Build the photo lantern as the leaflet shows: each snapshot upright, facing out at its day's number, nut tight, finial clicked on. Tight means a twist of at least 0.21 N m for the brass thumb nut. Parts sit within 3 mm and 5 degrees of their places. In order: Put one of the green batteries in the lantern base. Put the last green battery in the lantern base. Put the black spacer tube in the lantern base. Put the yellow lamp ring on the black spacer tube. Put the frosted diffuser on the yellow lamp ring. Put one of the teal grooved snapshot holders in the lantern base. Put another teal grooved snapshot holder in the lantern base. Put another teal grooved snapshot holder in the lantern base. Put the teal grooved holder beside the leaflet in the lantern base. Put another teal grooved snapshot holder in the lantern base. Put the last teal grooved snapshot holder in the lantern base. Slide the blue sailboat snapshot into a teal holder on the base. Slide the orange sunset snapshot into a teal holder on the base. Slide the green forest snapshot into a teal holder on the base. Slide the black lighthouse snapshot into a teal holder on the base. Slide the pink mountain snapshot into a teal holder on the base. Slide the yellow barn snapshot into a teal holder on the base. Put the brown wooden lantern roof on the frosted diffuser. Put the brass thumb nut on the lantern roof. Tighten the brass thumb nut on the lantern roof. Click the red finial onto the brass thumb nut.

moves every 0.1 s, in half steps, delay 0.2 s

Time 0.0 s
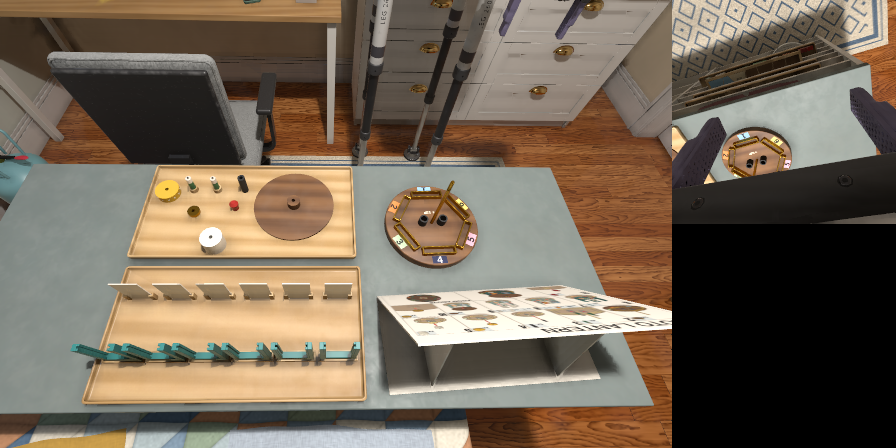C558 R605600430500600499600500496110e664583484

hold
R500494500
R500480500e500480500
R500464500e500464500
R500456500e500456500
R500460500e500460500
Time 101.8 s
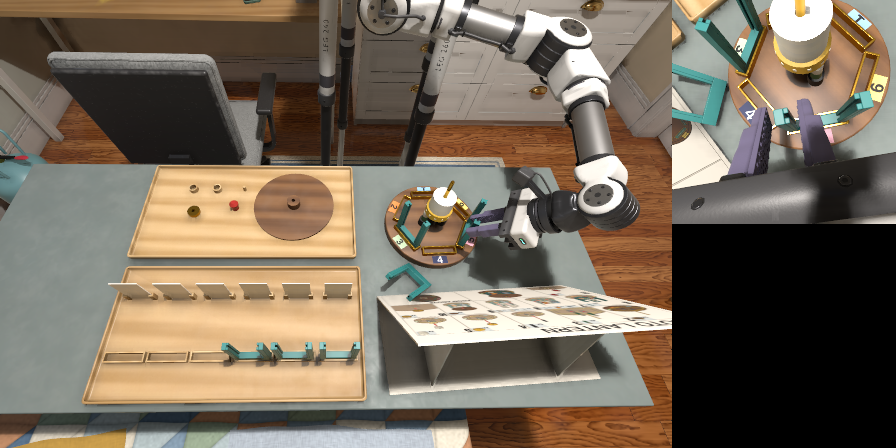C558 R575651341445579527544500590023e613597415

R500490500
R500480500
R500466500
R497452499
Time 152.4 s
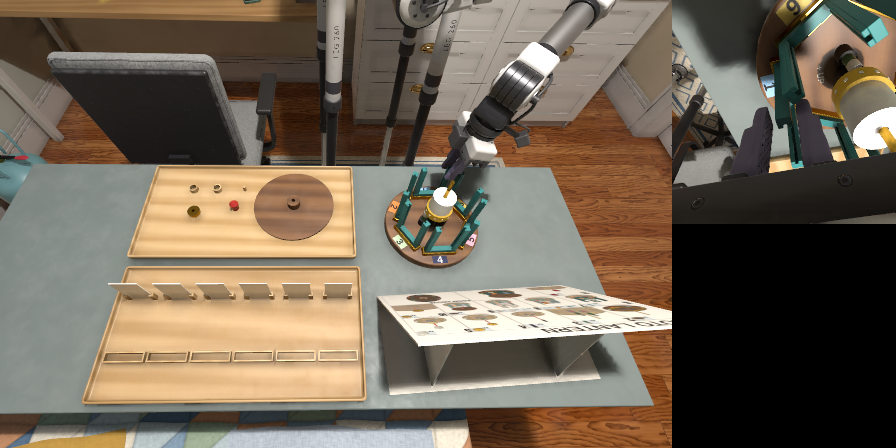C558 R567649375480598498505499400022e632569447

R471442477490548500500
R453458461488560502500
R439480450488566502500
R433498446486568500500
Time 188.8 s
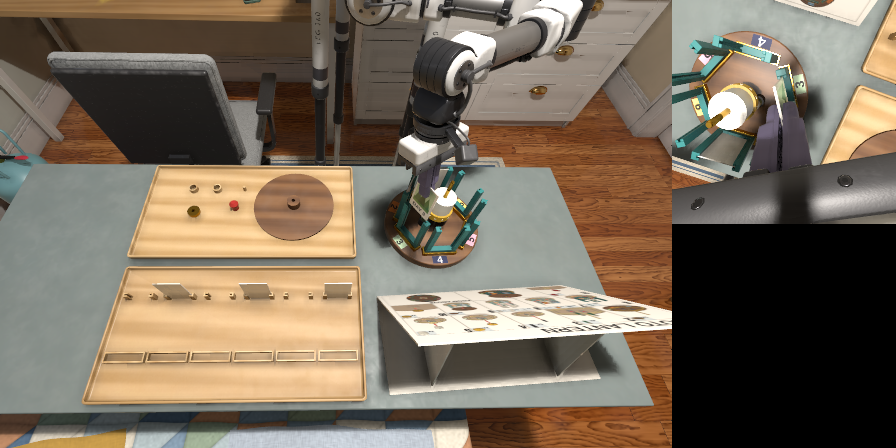C558 R546629345512597480416499445001e606582417

R500510500
hold
R500502500
hold
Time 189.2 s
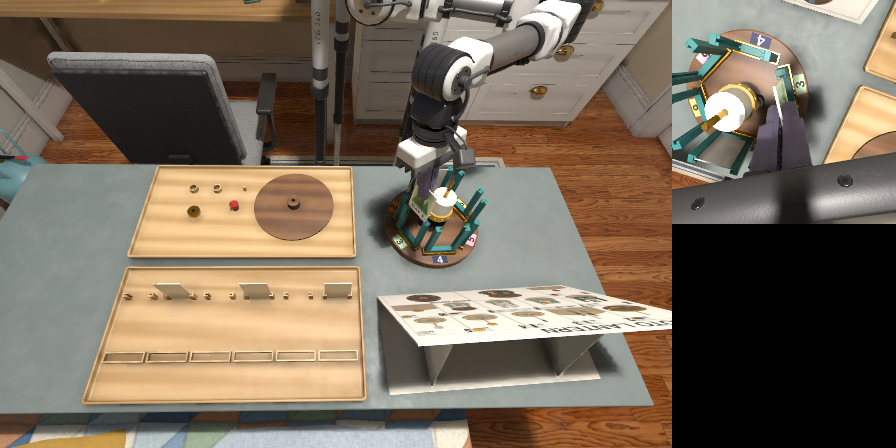C558 R546631345512597480416499445001e606583417

hold
R500520500
R500538500
R500552500
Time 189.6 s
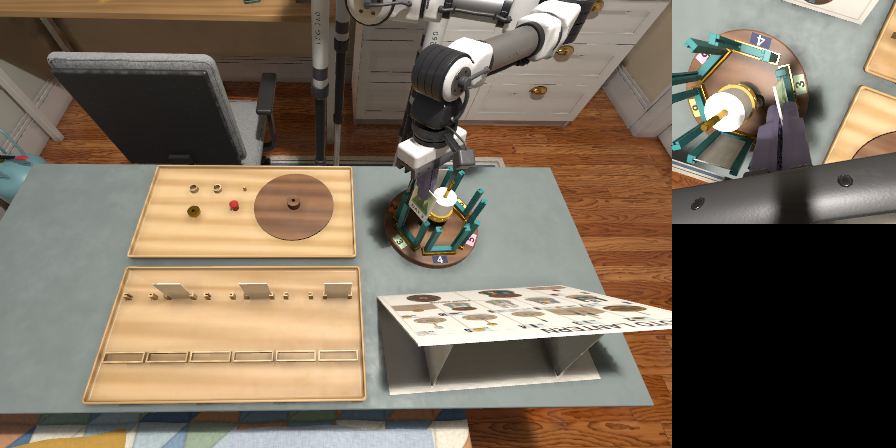C558 R546631345512597480416499445001e606583417

R500554500
R500556500
R500552500
R500544500
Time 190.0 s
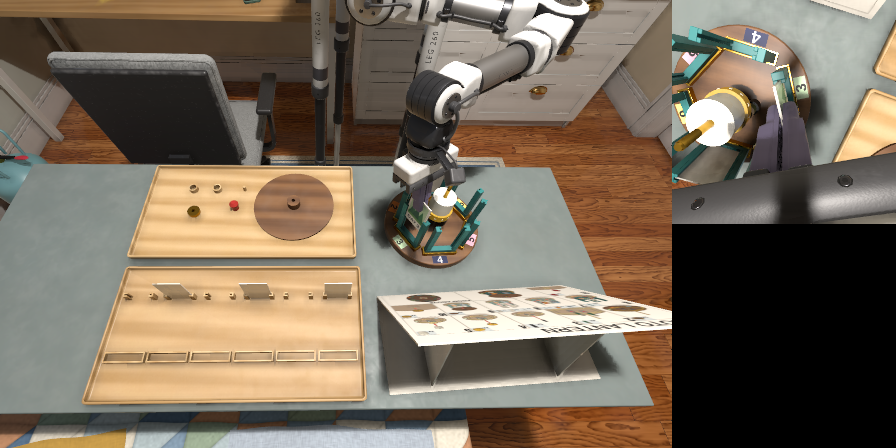C558 R546642345512597480416499445001e606587417

R500534500
R500526500
R500516500
R500508500
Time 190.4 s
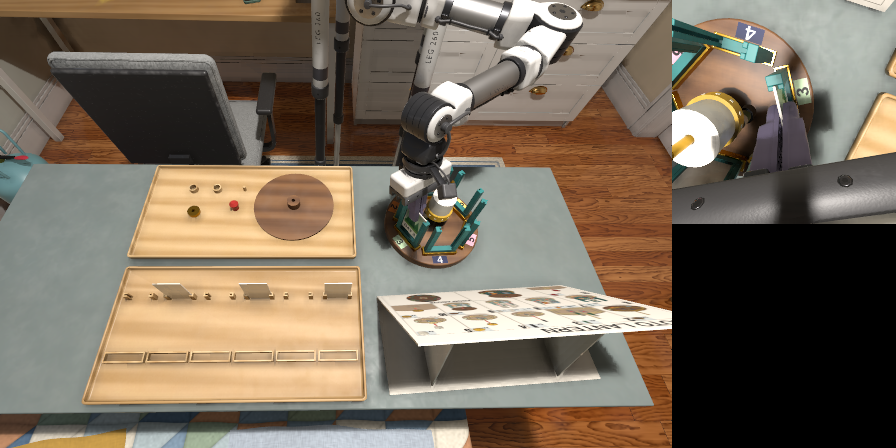C558 R546651345512597480416499445001e606592417

hold
R500504500
hold
R500500500
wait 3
R500502500500500500514
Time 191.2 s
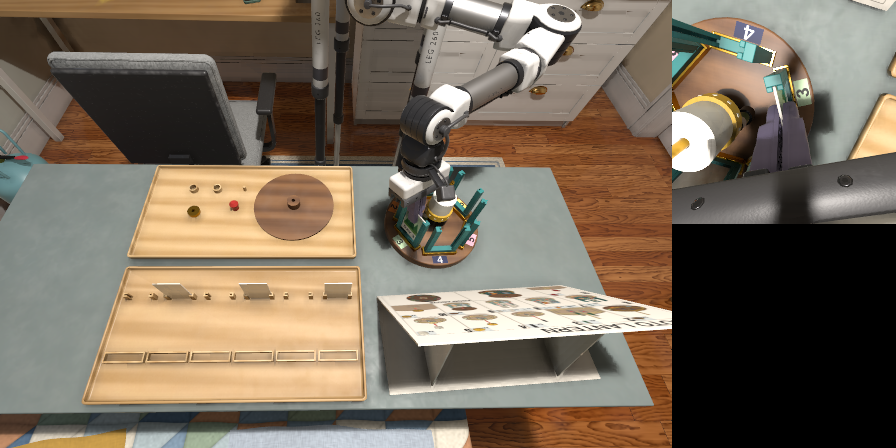C558 R546652345512597479416499445001e606593417

R500502500500500500513
hold
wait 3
R500498500
R500492500
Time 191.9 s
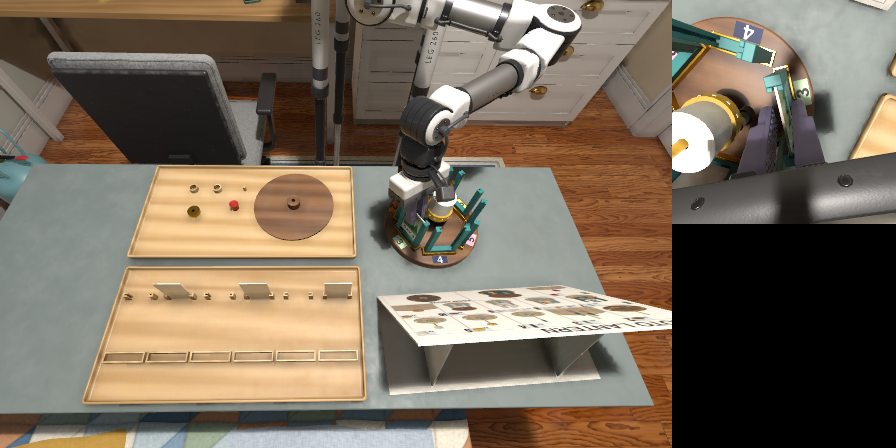C558 R546652345512597479416499445014e606593417

R500484500
R500472500
R500460500500498500500
R496444495501490502500
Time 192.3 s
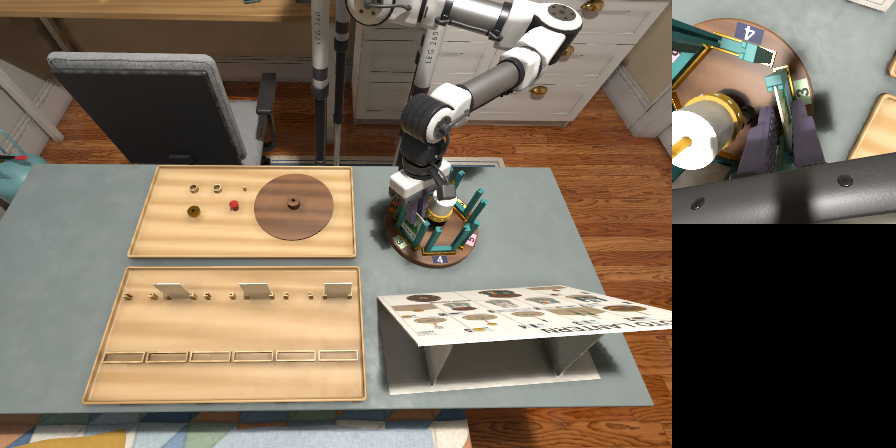C558 R546650345512597479416499445014e606592417

R487432488503480501503
R462444468503466501500
R435470443503452503506
R419498428503446501500
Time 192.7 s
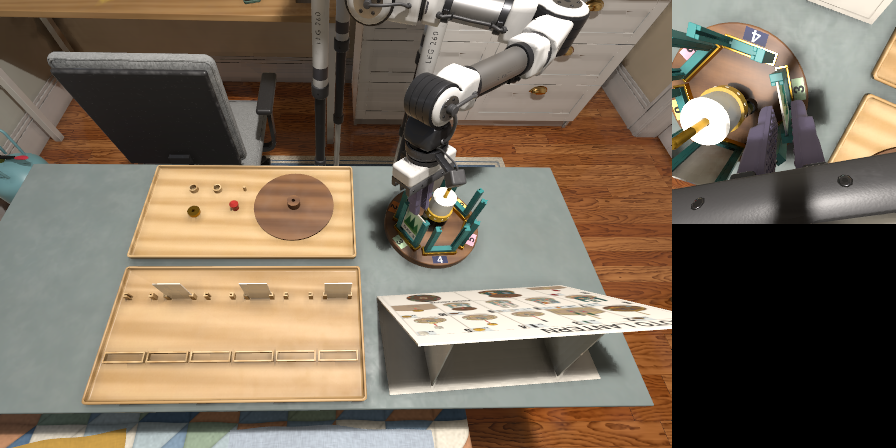C558 R545639344513597481421499439014e605586415

R413514424502444499500
R411522425502444499500e408490389
R413522424502444499504e403476402
R419520428499448496500e398486413
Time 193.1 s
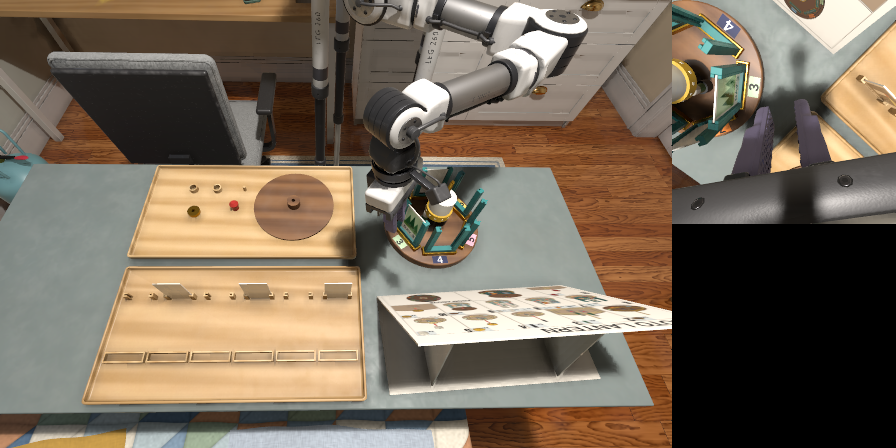C558 R529637330518598489449500414020e591583391

R423520433499452496500
R439532446499458496500
R457544461499462496500
R477552479497476497500
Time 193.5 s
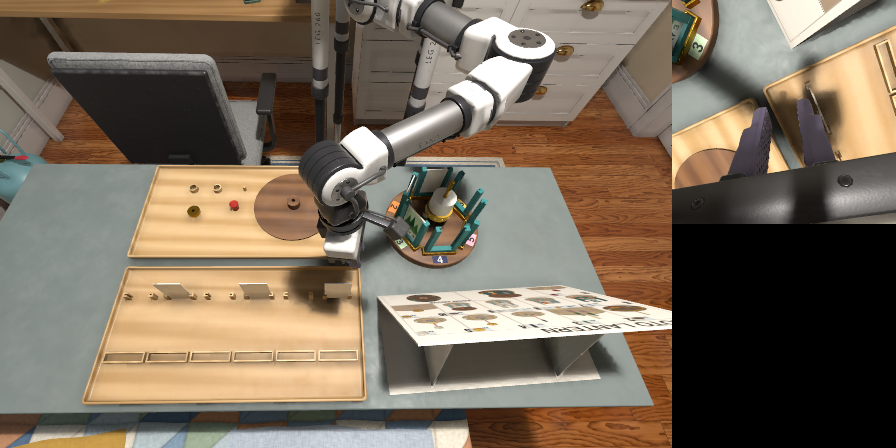C558 R512641315522598498485501401024e570581372

R492550490497490499500
R499532498
R500514500
hold
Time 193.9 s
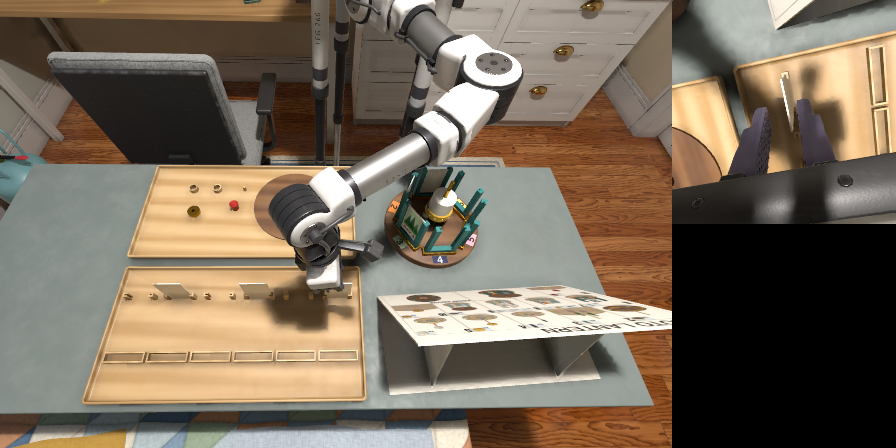C558 R506651309524597501504500400024e561586366

hold
R502520499500502500500
R502538499500504500500
R499542498500504500500
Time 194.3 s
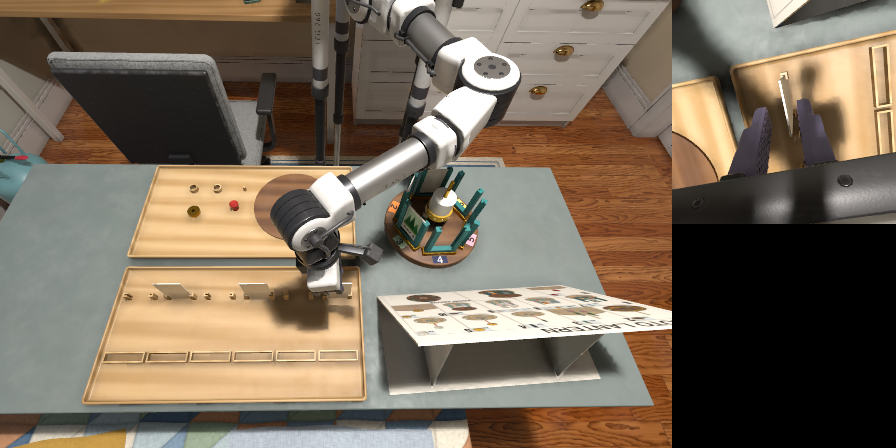C558 R505652309524597501504500400024e561587366

R499534498
R500520500
hold
hold
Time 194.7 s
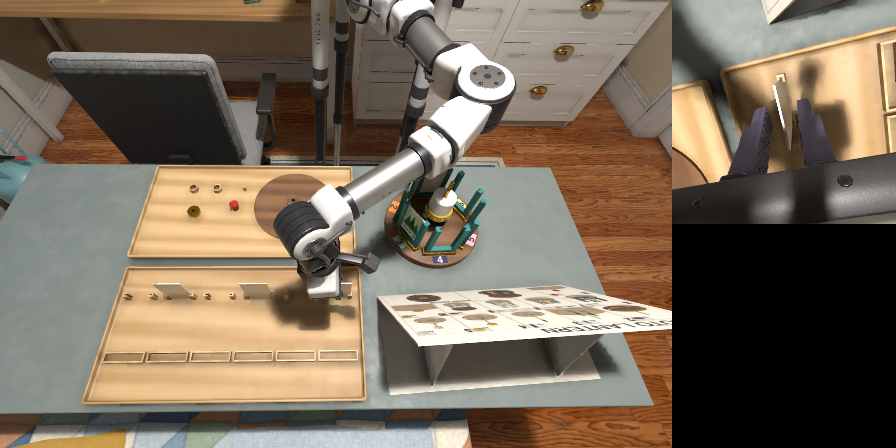C558 R506660309524597501502500400024e561591366

R500500500500500500476
hold
hold
hold
hold
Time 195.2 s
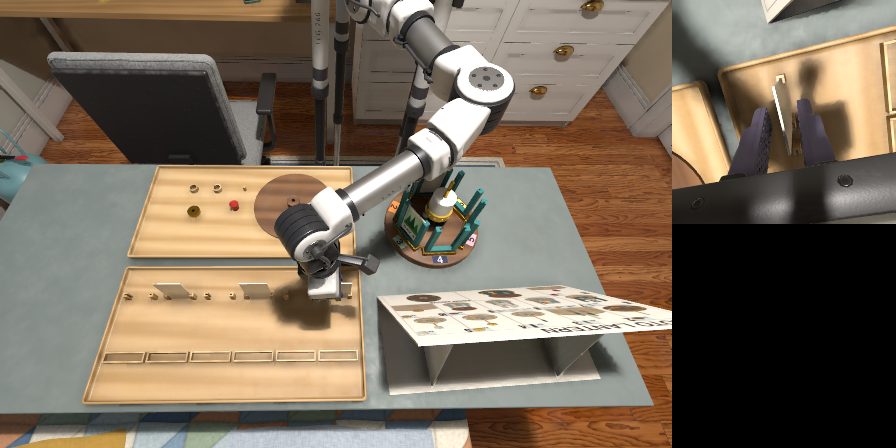C558 R506661309524597500502500400020e561591366

hold
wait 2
R500488500
R500474500
R502458499
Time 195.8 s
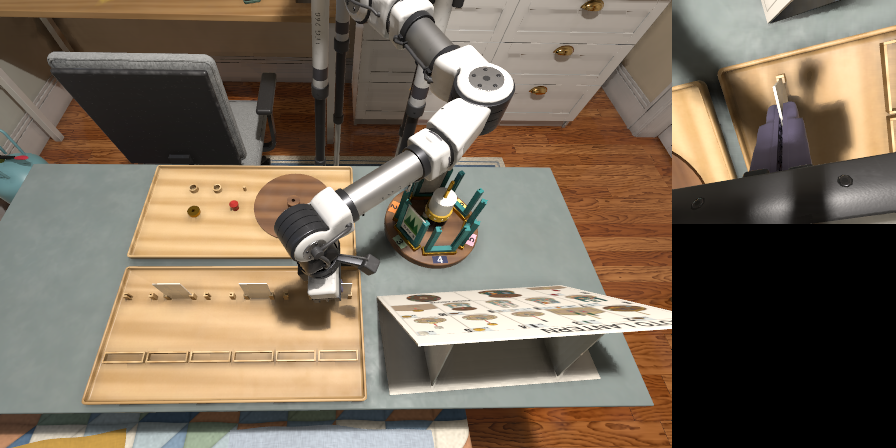C558 R506661309524597500502500400001e561591366

R502450499500502500500
R502444499500516500500
R505442502500534500500
R514444503500550500500
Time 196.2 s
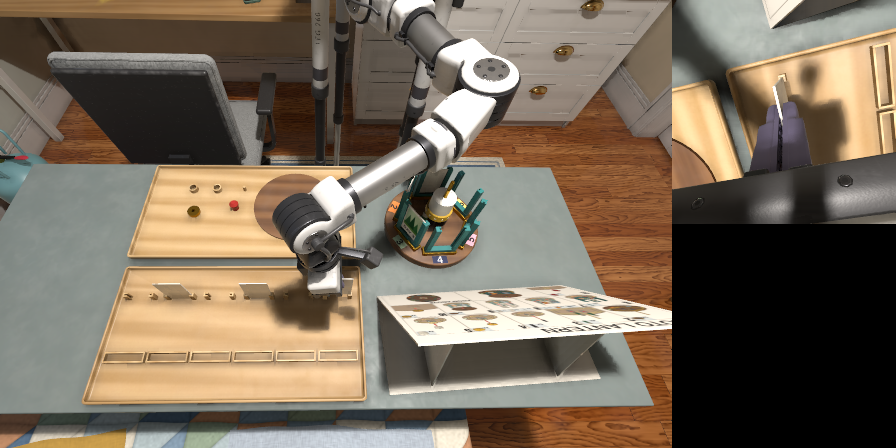C558 R506653309524597500501500400001e561587366

R524448506500560500500
R531458509500564500500
R537466514502564499500
R544472515502564499500
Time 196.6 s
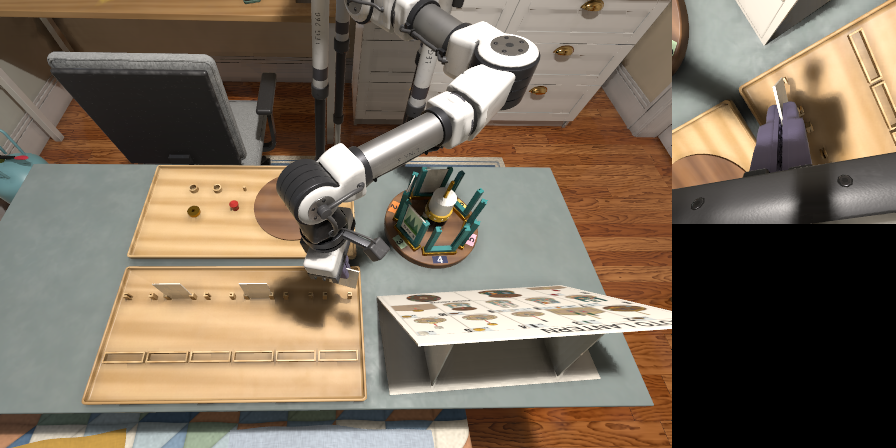C558 R509641309523597492468500405001e567580369

R545476517501566502500
R548480518501566502500e563504553
R548482520500564500500e559508554
R546484519500564500500e556504558
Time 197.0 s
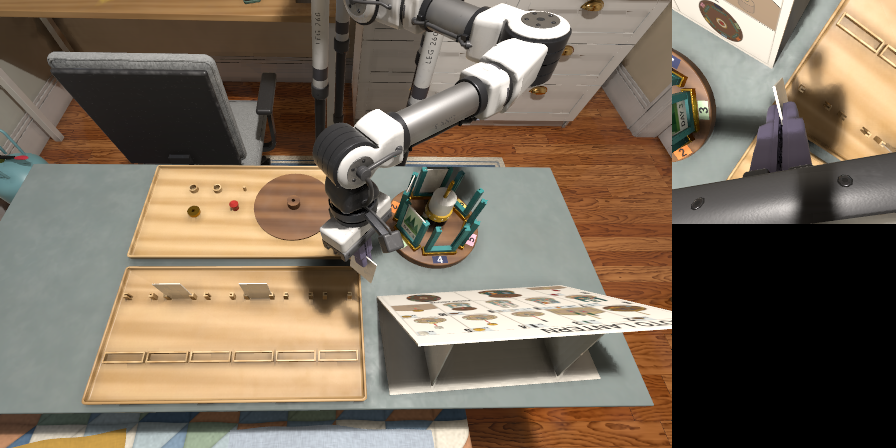C558 R517635313517597483428500431001e579576379

R544484520500564500500
R545482521500566500500
R545482521501566502500
R547482521502564499500
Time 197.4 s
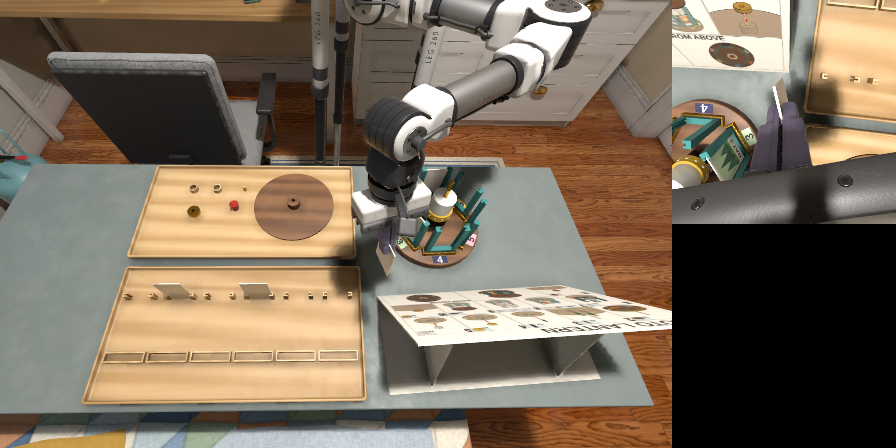C558 R527631317507597476404500471001e591577391

R546482521502564499500
R545482523500566500500
R545482523501566502500
R545482523500566500500
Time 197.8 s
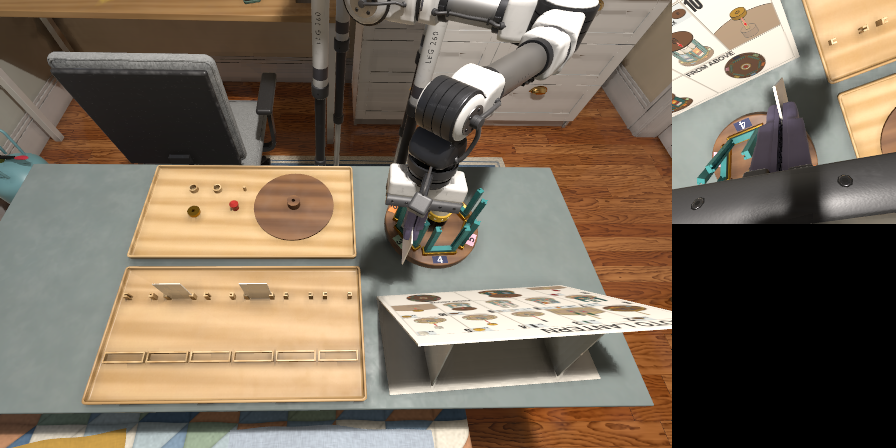C558 R537627321496597476402501519001e599579403

R547482523500566500500
R545484523500566500500
R545482523500564500500
R546482525500564500500
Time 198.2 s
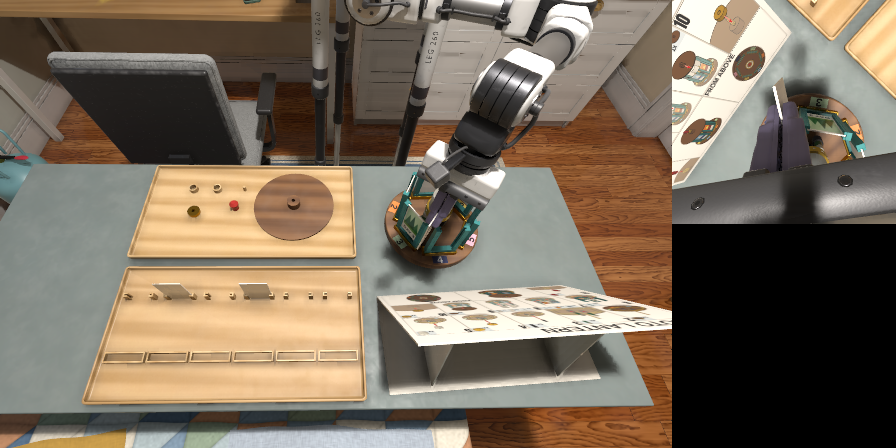C558 R547623327485597480422501562001e604582413

R548484524500566500500
R548494524500566500500
R543504524500562500500
R530522516502546499500
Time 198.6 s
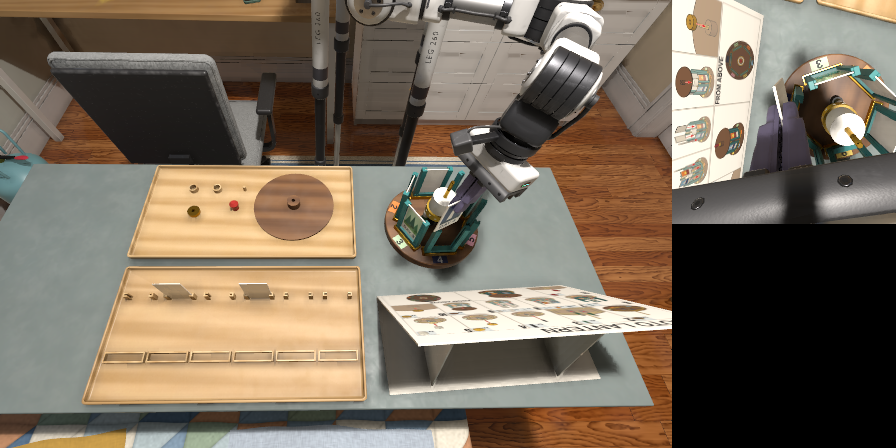C558 R557620332478597489459501591001e606585418

R514534508502528499500
R505526502500514500500
R503512501
R500502500
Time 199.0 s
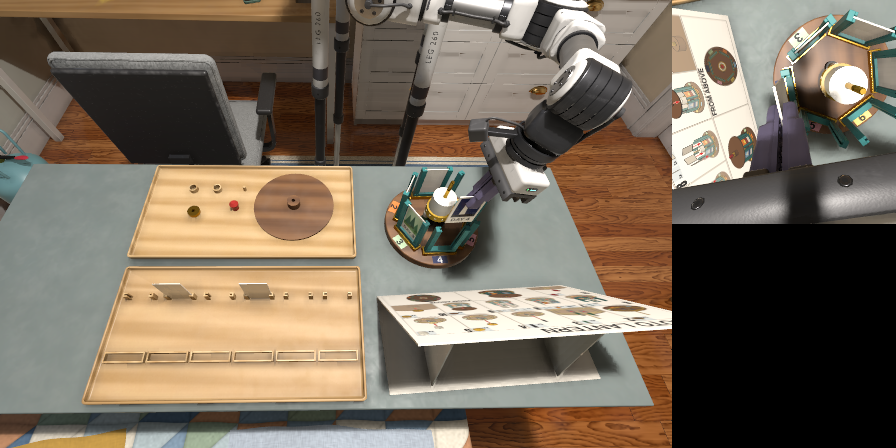C558 R563623335476597498492501600001e607589420

hold
hold
hold
R499512503500498500500
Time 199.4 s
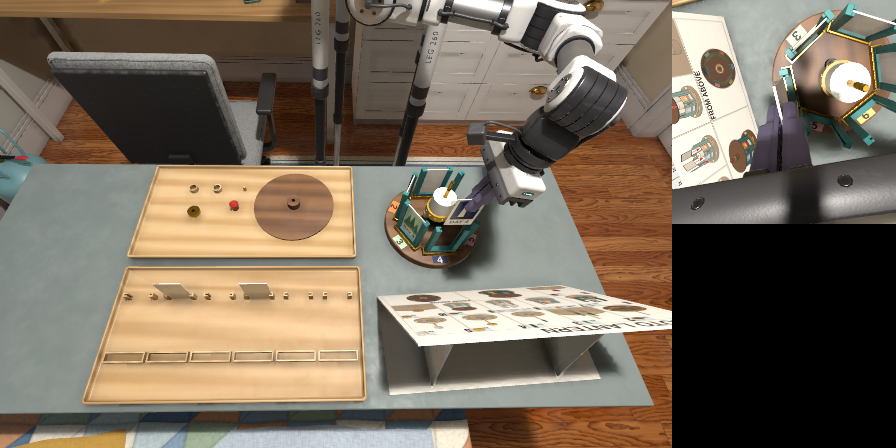C558 R563625335476597498495501600001e607589420

R499522503
R501518502500498500500
hold
R500502500
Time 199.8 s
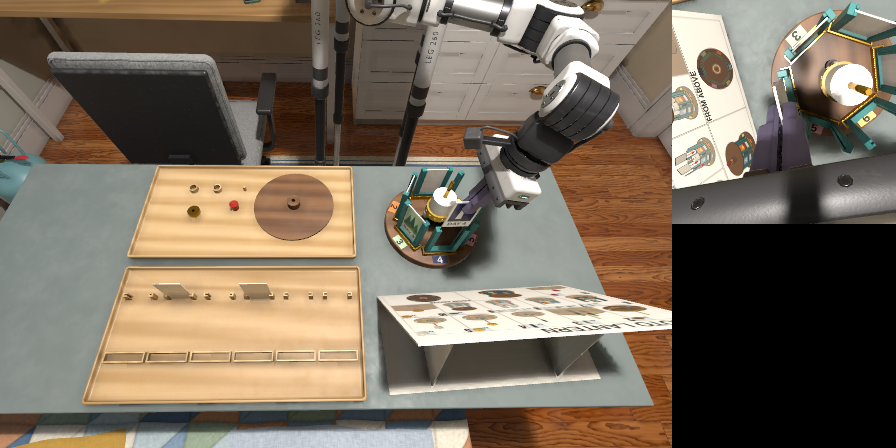C558 R563628336476597498494501600001e607591420

hold
hold
hold
R500502500
R500504500
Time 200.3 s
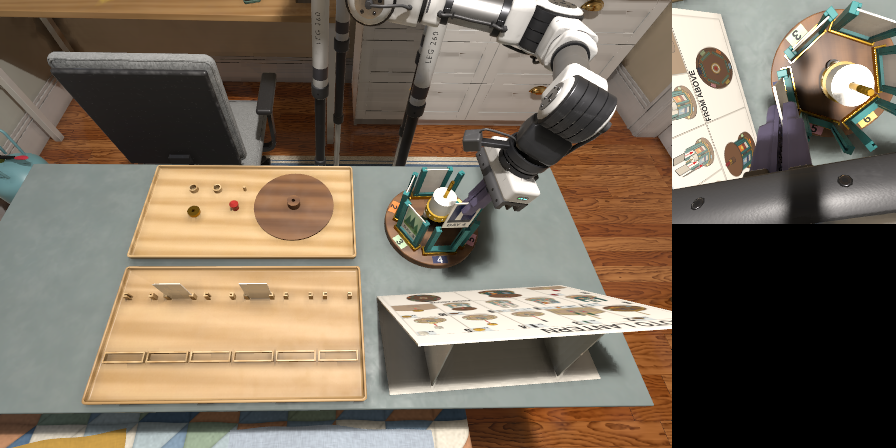C558 R563628336476597498493501600001e607591421

R500504500
R500506500
R500508500
R500510500
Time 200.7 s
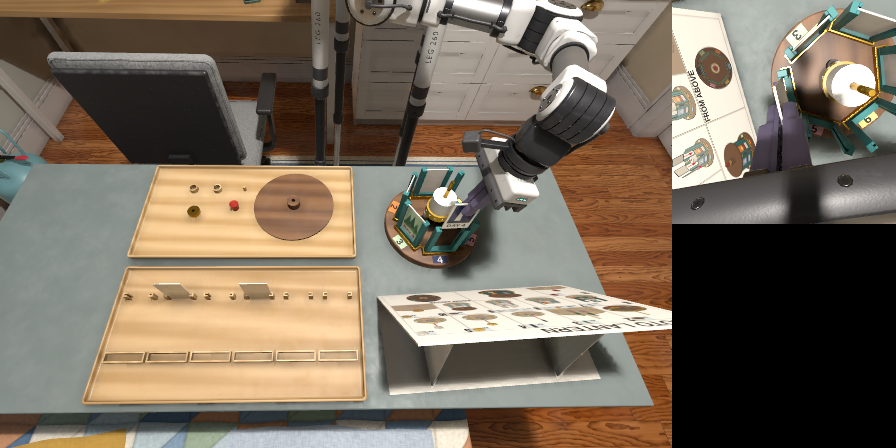C558 R563629336476597498493501600001e607591421

R500508500
hold
hold
hold
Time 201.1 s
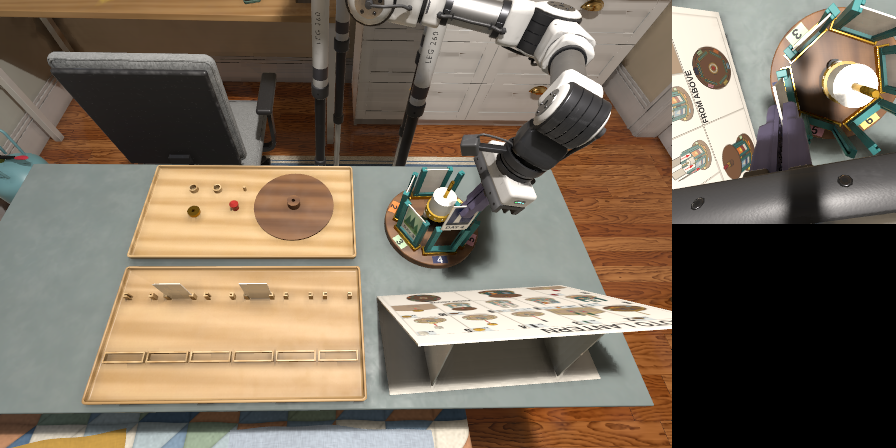C558 R563631336476597498493501600001e607592421

R500518500
R500538500
R500552500
R500554500
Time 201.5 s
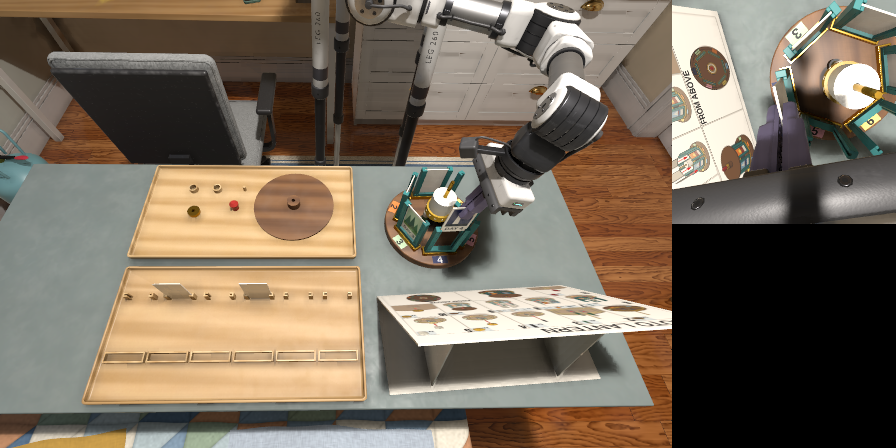C558 R563633336476597498493501600001e607593421

R500556500
R500554500e496532501
R500546500e496528501
R500534500e497522503
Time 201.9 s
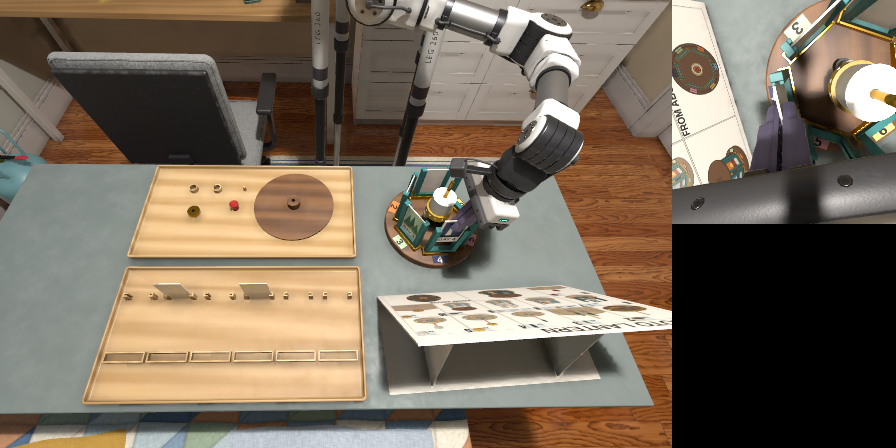C558 R563645336476597498493501600001e607599422

R500522500
R500516500
hold
hold
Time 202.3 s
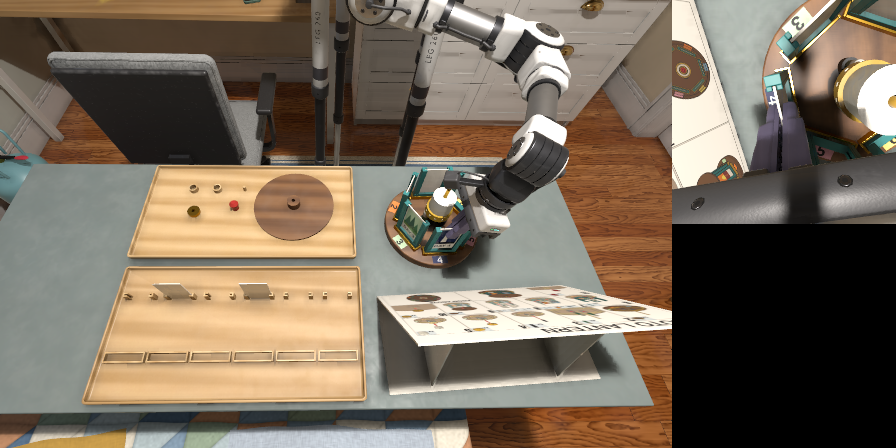C558 R563651336476597498493501600001e606604422

hold
R500502500500500500514
R500502500500500500513
hold
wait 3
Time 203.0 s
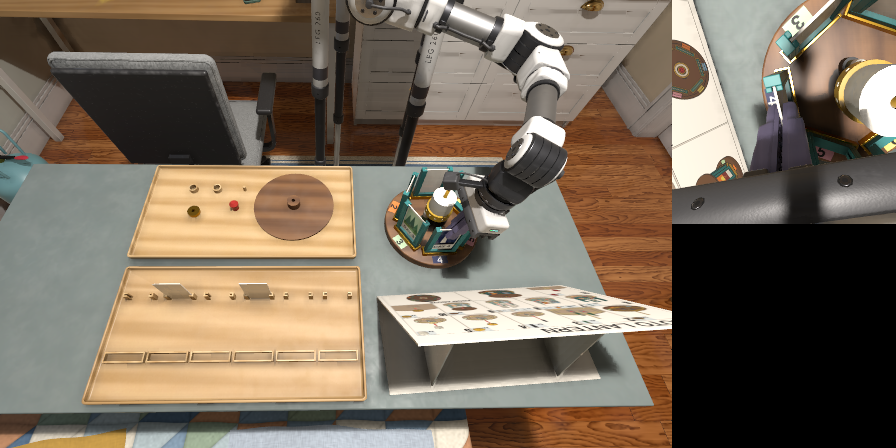C558 R563652336476597498493501600005e606604422

R500496500
R500486500
R500474500
R500462500
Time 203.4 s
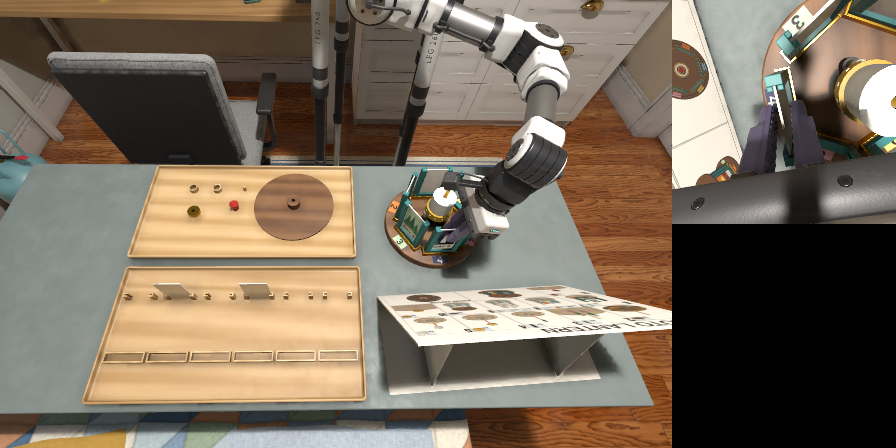C558 R563652336476597498493501600014e606604423

R491454499502494499500
R472448494506480498500
R446456488509464496500
R419476484513450495500
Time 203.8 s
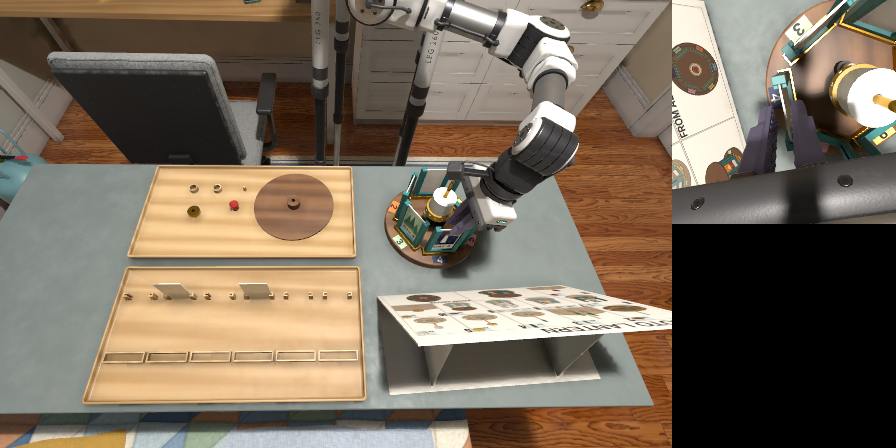C558 R562643335476597498490500599014e607600422

R402496480513440495503
R398504479513438495500
R400504478513438495500
R398504479512438493500
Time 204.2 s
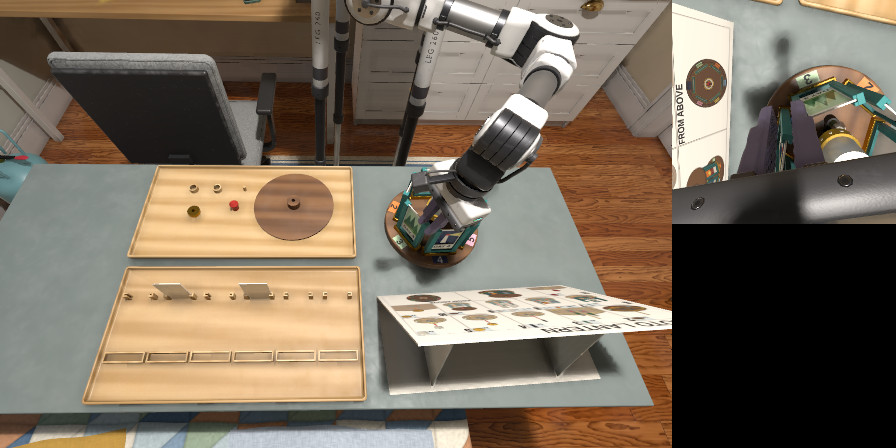C558 R544639332480598498454492588014e604594411

R398504479510436494504e451486422
R398502479509436495500e449492428
R398504479509436495500e442488426
R397502477509436495500
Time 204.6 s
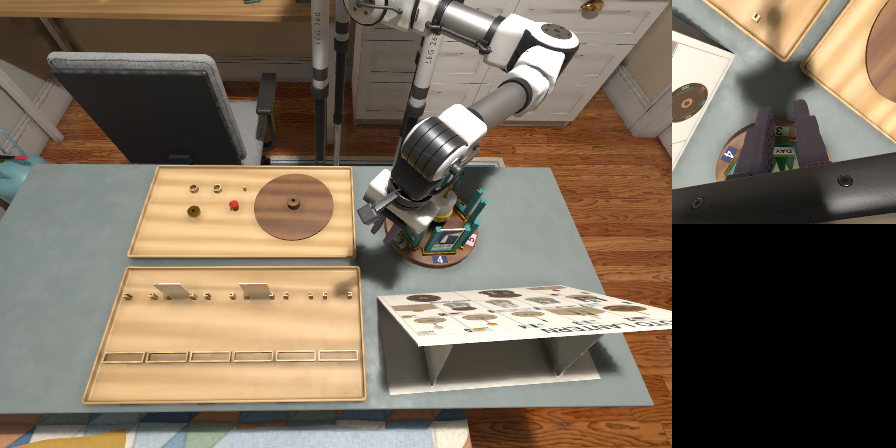C558 R523640327485599499419489558018e595590395

R398504479509436495500
R398502479506436493500
R400502478504436494503
R400502478504436494500
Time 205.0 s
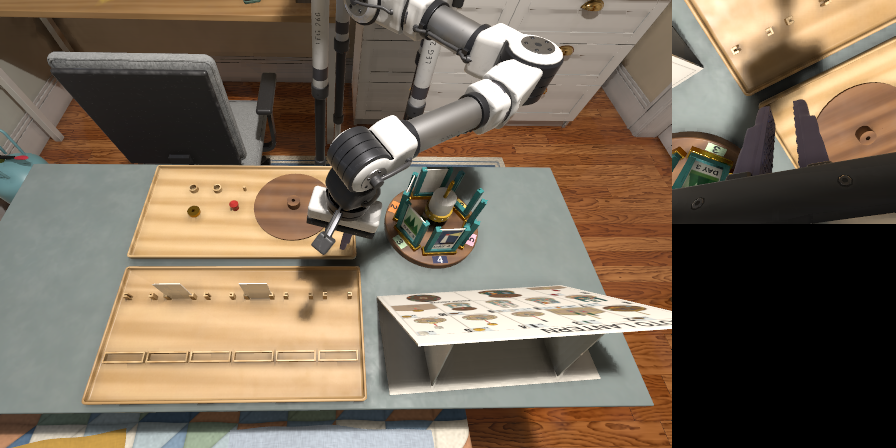C558 R501640323490599499401490514018e581587379

R398504479504438494500
R398504479504438494500
R398502479502436493500e398496458
R398502479502436493500e394502464
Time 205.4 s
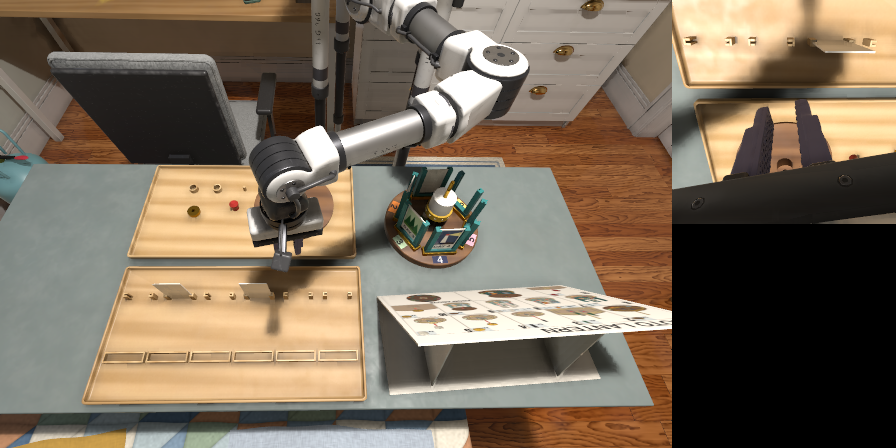C558 R479641318495600500405495468021e562584367

R398504479500436494500
R398504479500436494500
R398502479498436494503
R398502479497436493500
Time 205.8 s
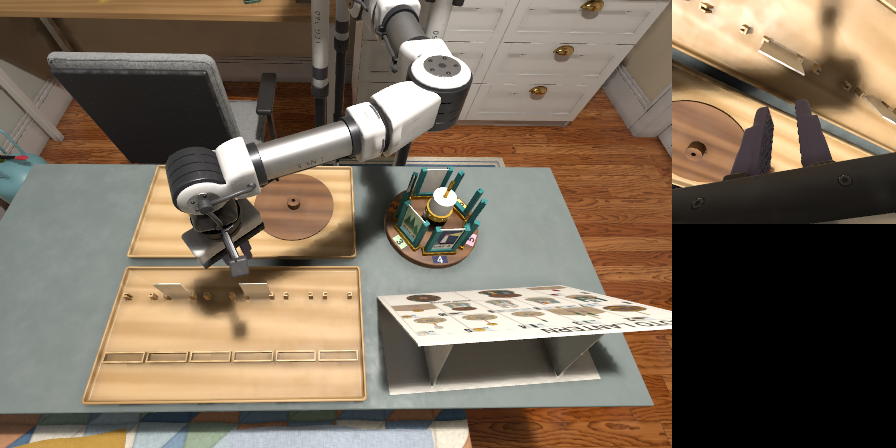C558 R457642313500600500430500428021e540583358

R400502478497438493504
R400504478497438493500
R411512481495442493500
R428528485494448496500
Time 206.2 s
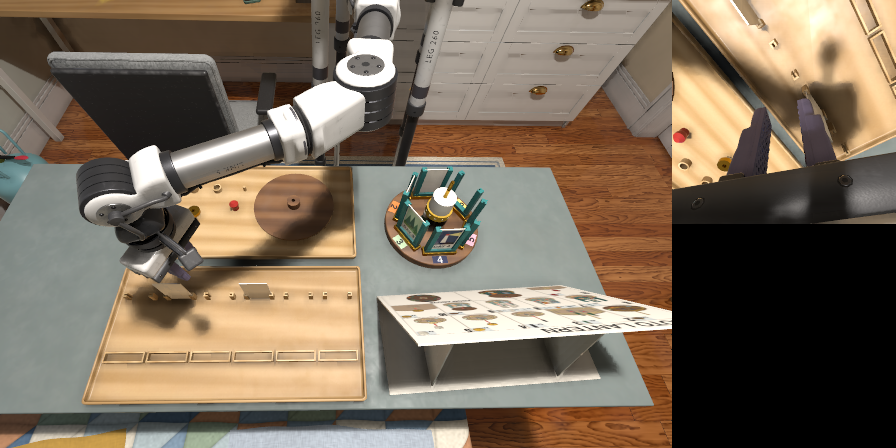C558 R436642309505600501470502405025e513583357

R453540488494460496500
R477546492
R494540496
R501522497500500500500
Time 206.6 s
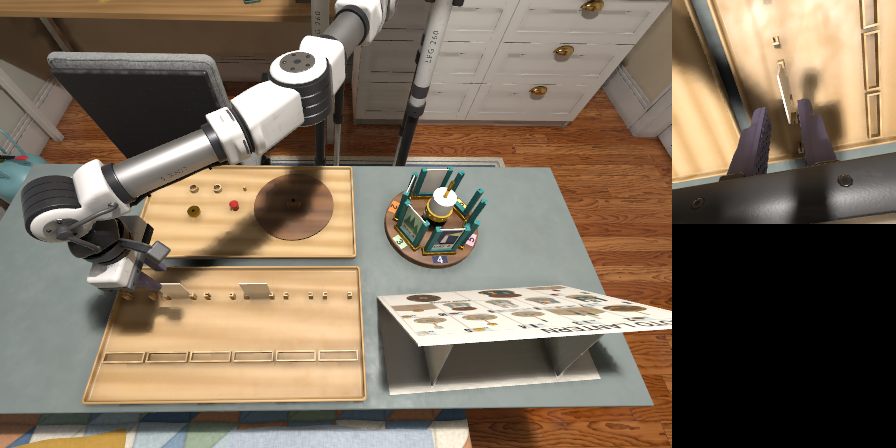C558 R422648306509600500503500400025e489586362

R502508499
hold
hold
hold
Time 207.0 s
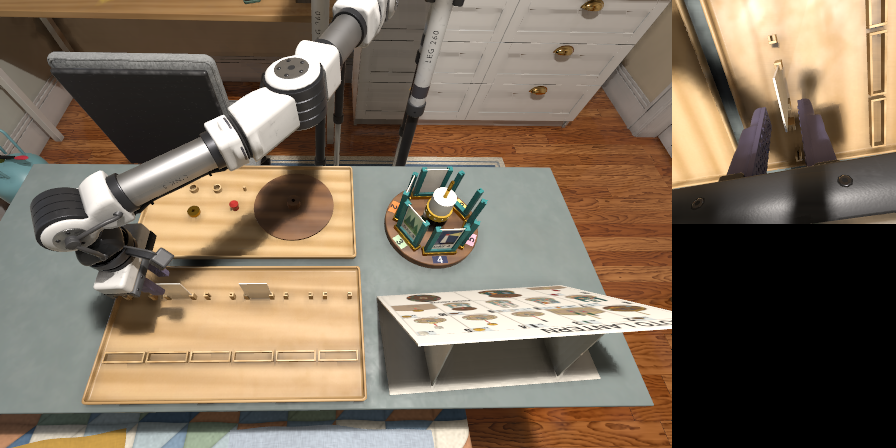C558 R422653306509600500503500400025e487589363

R501518502500502500500
R500536504500504500500
R500542504
R501532502
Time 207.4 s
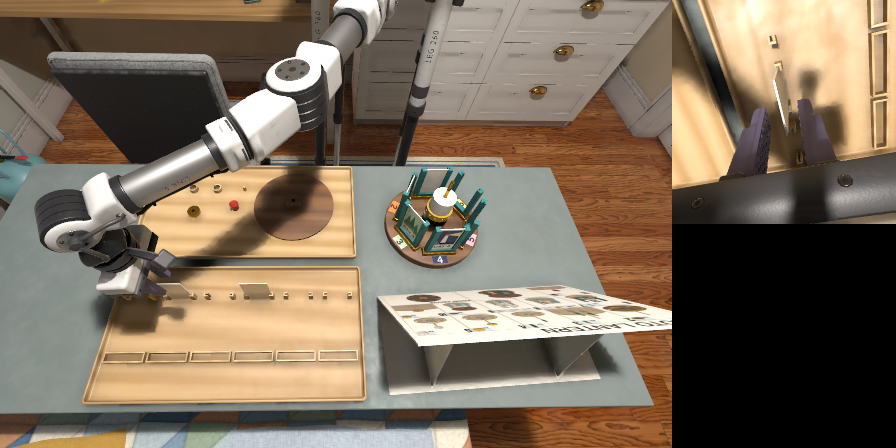C558 R422655306509600500502500400025e487589363

R500520500
hold
hold
R500498500500500500475
